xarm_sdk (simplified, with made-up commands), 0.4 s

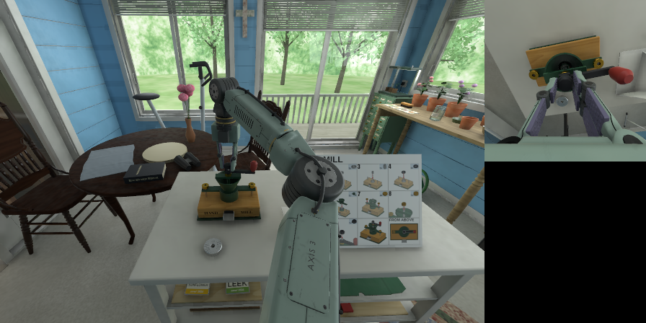R 816 129 210, 0 0 -100, -4 -100 0, 27. Base. Camera 246 11 551, 86 10 -50, 12 -99 0
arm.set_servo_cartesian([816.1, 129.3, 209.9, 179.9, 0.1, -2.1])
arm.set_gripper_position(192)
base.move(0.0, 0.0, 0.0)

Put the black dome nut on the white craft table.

arm.set_servo_cartesian([817.7, 128.4, 212.2, 180.0, 0.0, 15.9])
arm.set_gripper_position(2)
base.move(0.1, 0.0, 0.0)
